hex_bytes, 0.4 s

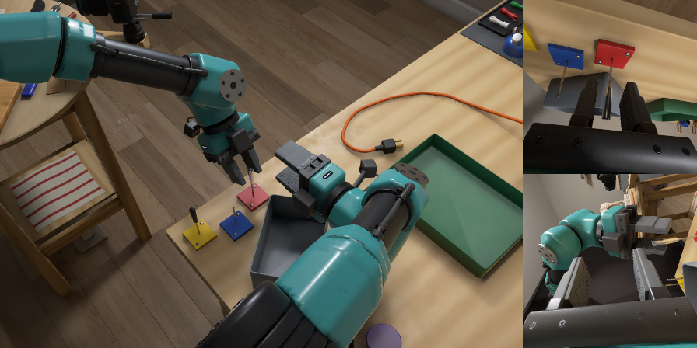R 8 651 516, -68 0 73, 0 100 0, 54. L -72 738 569, 34 86 -37, 73 1 68, 30. Camera 810, -4 79 61, 100 6 0

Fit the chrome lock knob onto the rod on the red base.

8008008008008008006E483C7FC587800800800AE8
